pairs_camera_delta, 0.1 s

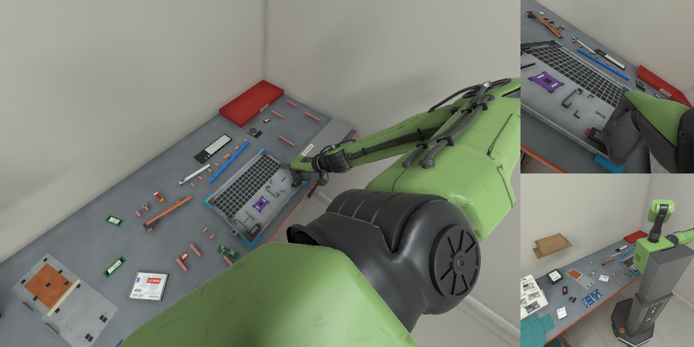R 142 22 720, -2 58 82, -76 -54 36, 0, tips 21 43 81, 19 39 121, 6 44 74, -10 40 66. Base. Camera 651, 0 -52 -86

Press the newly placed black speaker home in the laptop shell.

position x=+5 y=+8 z=+3 rotation rx=-0.2 ry=+0.1 rz=+0.0 thumb thumb_x=+0 thumb_y=+1 thumb_z=+0 index index_x=-2 index_y=+12 index_z=+4 middle middle_x=+0 middle_y=+0 middle_z=+0 ring ring_x=+0 ring_y=+0 ring_z=+0 | base forward=+0 left=+0 turn_left=+0.0
